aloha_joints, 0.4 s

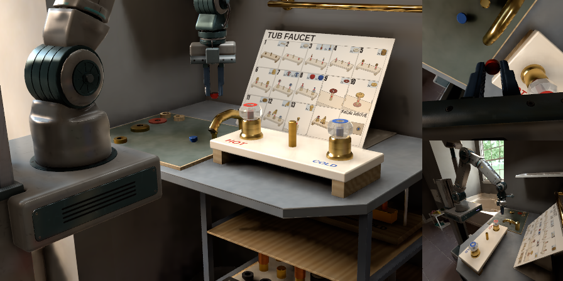R joints -7 27 1 109 0 44 -33, 532 66 161, 0 1 -100, 65 -76 -1, 20. Torso joints 569. Base. Camera -558 -961 496, 69 66 -30, 68 -73 -4
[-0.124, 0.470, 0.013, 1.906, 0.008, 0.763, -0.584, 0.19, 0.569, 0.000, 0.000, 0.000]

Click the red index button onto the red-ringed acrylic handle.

[0.002, 0.415, -0.050, 1.915, 0.037, 0.807, -0.602, 0.00, 0.569, 0.000, 0.000, 0.000]
